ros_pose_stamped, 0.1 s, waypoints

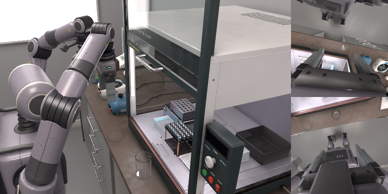R 332 -75 1320, 0 0 -100, 0 -100 0, 94. L 311 141 1305, -1 0 -100, -3 100 0, 94. Camera 137 -917 1732, 34 83 -45, 93 -38 0
right_pose: {position: {x: 0.3324, y: -0.0753, z: 1.3204}, orientation: {x: -1.000, y: -0.001, z: -0.001, w: 0.000}}
right_gripper: {position: 0.0940}
left_pose: {position: {x: 0.3111, y: 0.1413, z: 1.3050}, orientation: {x: 0.017, y: -1.000, z: 0.001, w: 0.003}}
left_gripper: {position: 0.0940}

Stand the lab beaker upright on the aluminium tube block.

right_pose: {position: {x: 0.3328, y: -0.0754, z: 1.3203}, orientation: {x: -1.000, y: -0.001, z: -0.001, w: 0.000}}
left_pose: {position: {x: 0.3238, y: 0.1287, z: 1.2667}, orientation: {x: 0.069, y: -0.997, z: 0.002, w: 0.021}}
left_gripper: {position: 0.0540}
